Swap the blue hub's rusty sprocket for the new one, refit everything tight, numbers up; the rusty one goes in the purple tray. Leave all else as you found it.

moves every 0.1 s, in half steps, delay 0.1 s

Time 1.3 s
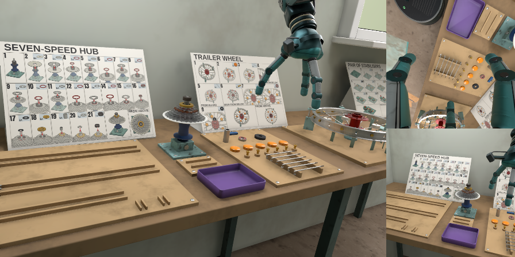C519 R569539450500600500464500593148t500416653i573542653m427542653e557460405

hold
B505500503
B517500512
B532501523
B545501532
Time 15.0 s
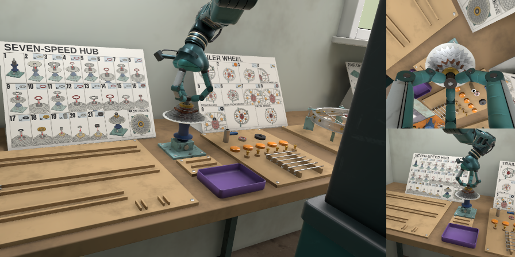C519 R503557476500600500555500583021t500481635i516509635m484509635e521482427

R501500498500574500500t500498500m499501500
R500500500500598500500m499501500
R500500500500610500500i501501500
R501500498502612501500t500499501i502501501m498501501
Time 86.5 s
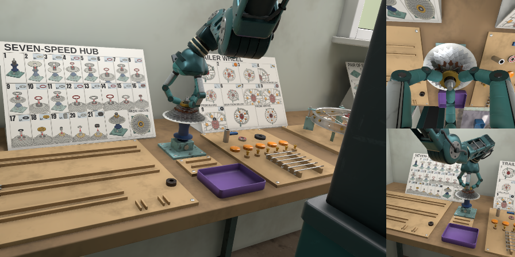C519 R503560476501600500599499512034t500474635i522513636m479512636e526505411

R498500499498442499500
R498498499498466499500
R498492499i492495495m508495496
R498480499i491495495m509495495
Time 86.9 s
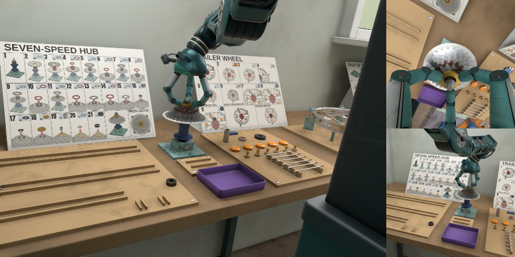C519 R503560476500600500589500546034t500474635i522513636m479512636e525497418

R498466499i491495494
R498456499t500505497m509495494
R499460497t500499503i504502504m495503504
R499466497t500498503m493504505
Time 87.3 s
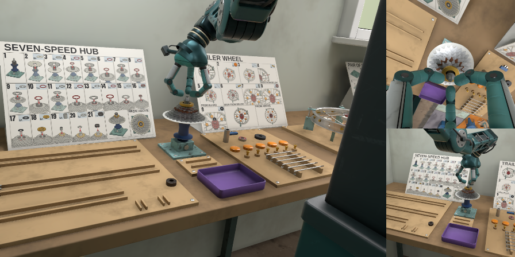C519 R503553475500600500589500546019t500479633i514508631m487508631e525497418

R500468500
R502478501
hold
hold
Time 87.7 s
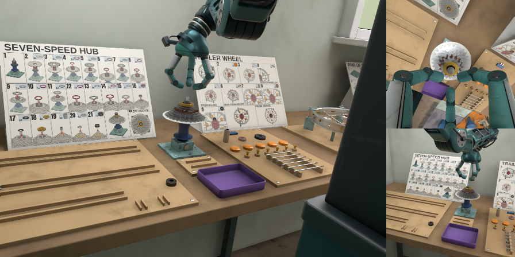C519 R503548475500600500589500546030t500476636i520511636m480512636e525496418

Rt500499500i501501500m499501500
R500502500t500493500i506504500m494503500
R500516500t500491501i508505501m492505501
R500532500
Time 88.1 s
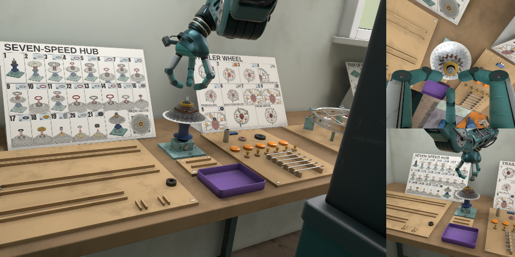C519 R503548475500600500589500546038t500472636i523513637m477513636e525496418

R500540500
R498540499
R498540499
R500538500
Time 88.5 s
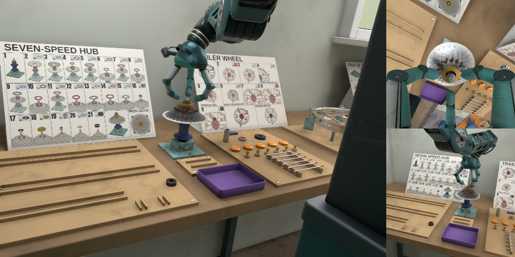C519 R503557475500600500589500546049t500467637i528516637m472516637e525497418

R500522500
R500506500
hold
hold
R500498500500516500500t500501499i499499499m502499499
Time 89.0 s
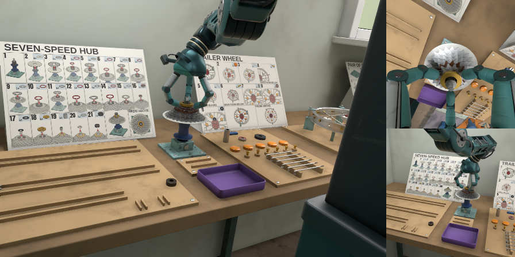C519 R503561475500600500589500546049t500467637i528516637m472516637e525496418

R500496500500536500500t500504498i495497498m505497498
R500498500500560500500t500501500i499499500m502499500
R501500498502578501500t500504498i495497497m505497497
R501500498502588501500t500500501i501501500m499501500
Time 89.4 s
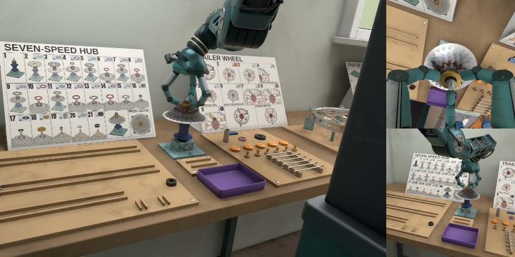C519 R503560476501600500598500522043t500470636i525515636m475515636e526502414

R499500497500590500500m498501501
R498500499500590500500t500498501
R498500499500590500500t500503500i498499501m502499501
R498500499502588501500t500506499i496498500m504498500
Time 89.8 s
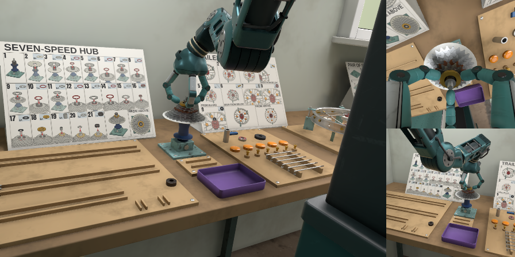C519 R503560475500600500590500457044t500470637i526515636m474515636e526511403

R498500499502586501500t500506500m504497500
R498500499500574500500t500499500i499500500m501500500
R500502500500554500500t500501499i497498498m503498498
R500502500500516500500
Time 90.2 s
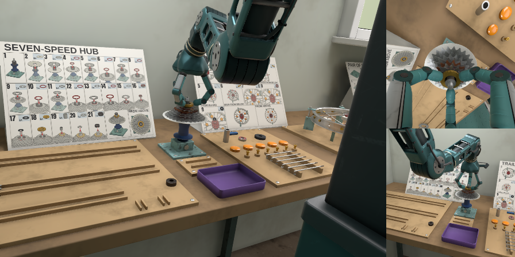C519 R503560475500600500548500412036t500474636i523513636m477513636e523516396

R500500500500482500500t500503499i496498498m504498498
R500500500500456500500t500503499
R500500500500440500500
R500502500500434500500
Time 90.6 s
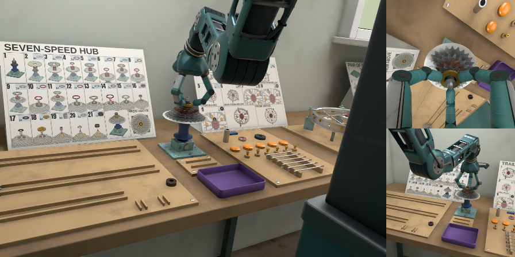C519 R503560475500600500554500416034t500474636i522513636m479512635e523516397

R500502500500434500500t500502499i497498499m502499499
R500502500500446500500t500501500i499499500m501500500
R500502500500462500500t500499500i501500500m499500500
R500504500500484500500t500498500i501501500m499501500
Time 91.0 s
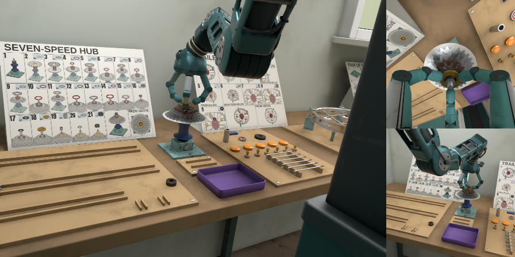C519 R503560475500600501585501448034t500474636i522513636m479512635e525513401

R498504499498502499500t500497500i502501500m498501500
R498504499498514499500t500497500i503502500m497502500
R500502500500518500500t500504500i498499500m501499501
R500500500500520500500t500504500m502499500
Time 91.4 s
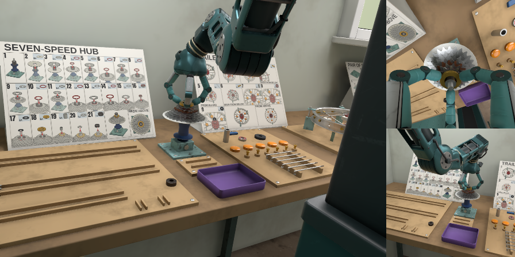C519 R503561475500600500587500451039t500471636i524514636m477513635e525512402

R500498500500520500500t500506498i493496497m506496498
R500500500500516500500t500507496i490494495m509495495
R500500500500510500500t500507496i490494494m509495495
R500500500500506500500
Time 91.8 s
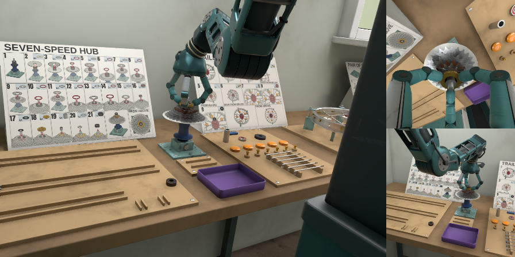C519 R503561475500600500580500439034t500474636i522513636m479512635e525513400

R500500500500508500500t500507496
R502500501500530500500
R502500501500554500500
R500500500500568500500
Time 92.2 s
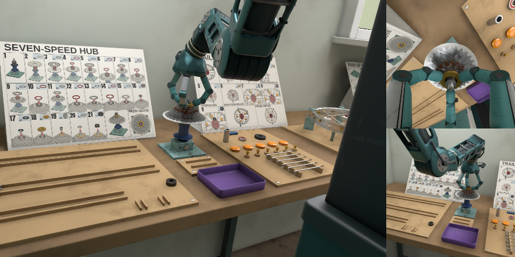C519 R503561475500600500572500431034t500474636i522513636m479512635e524514399

R500500500500562500500
R503500499501522498500
R503500499501476498500
R503500499500440500500
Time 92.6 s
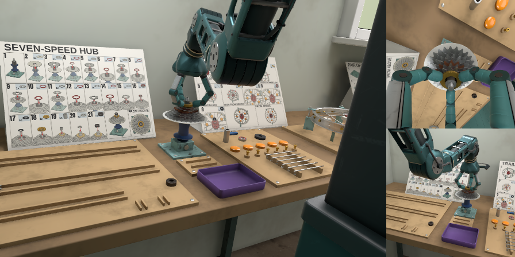C519 R503561475500600500543500409034t500474636i522513636m479512635e522516396

R503500499500418500500
R503500499500410500500
R502500501500408500500
R502500501499408502500
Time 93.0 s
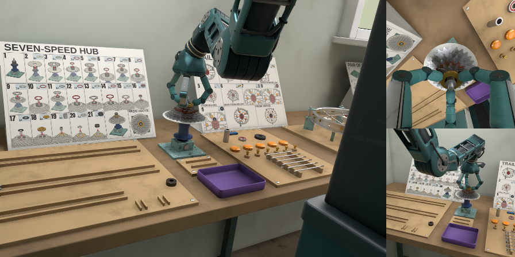C519 R503561475501600500582500443034t500475636i522513636m479512635e525513400

R500500500499406502500
R500500500499406502500
R500500500499410502500
R499500502499428502500
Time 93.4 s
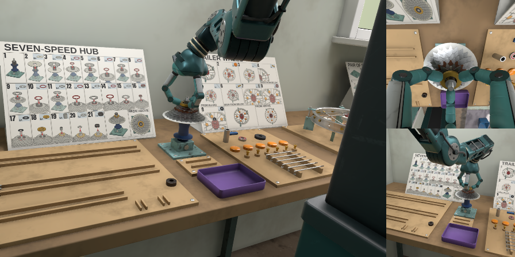C519 R503561475501600500600499507034t500475636i522513636m479512635e526505411

R497498501499448502500
R498494499499472502500
R498488499
R500478500
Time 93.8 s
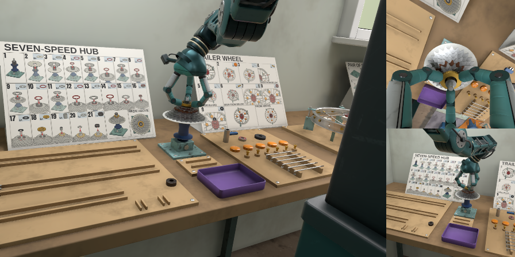C519 R503560475500600500589500546033t500475635i522513636m479512635e525497418

R500468500
R500462500
R500462500
R500464500
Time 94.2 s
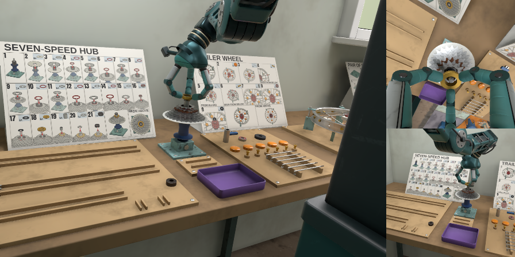C519 R503554475500600500589500546033t500475635i522513636m479512635e525497418

R500468500
R500480500
R500492500
hold
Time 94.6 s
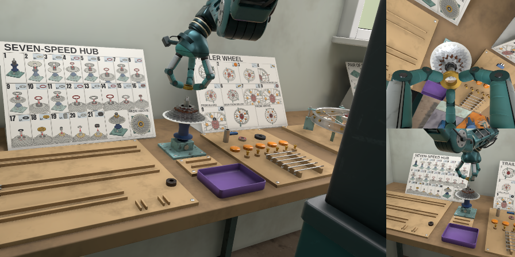C519 R503548475500600500589500546033t500475635i522513636m479512635e525497418

hold
R490500493500502500500
R478500482500504500500
R459504467500508500500
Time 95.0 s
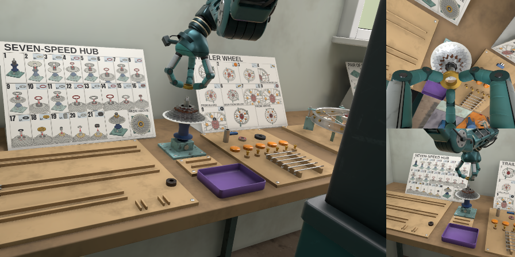C519 R502547475499600500589500546033t500475635i522513636m479512635e525497418

R441510453500510500500
R428520444
R421528440
R422536438500498500500
